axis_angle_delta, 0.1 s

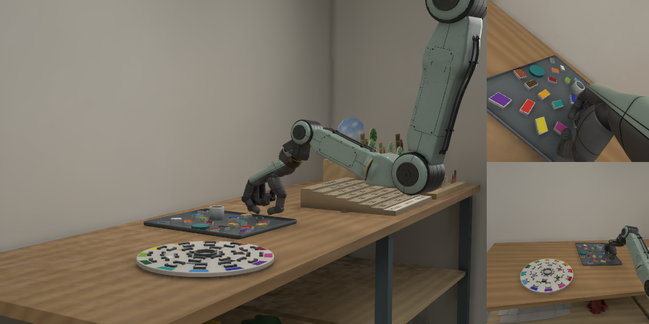R 622 -33 31, 0 0 -100, 100 5 0, 11, tips 22 35 129, 23 78 130, 8 52 90, -14 48 80. Base. Camera -444 1566 364, 58 -81 -10, -82 -58 0

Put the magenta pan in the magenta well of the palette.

position: 0.1 -0.1 -0.8; gripper: 1.2; thumb: 0.0 0.0 0.0; index: 0.0 0.0 0.0; middle: 0.0 0.0 0.0; ring: 0.0 0.0 0.0
base: 0.0 0.0 0.0
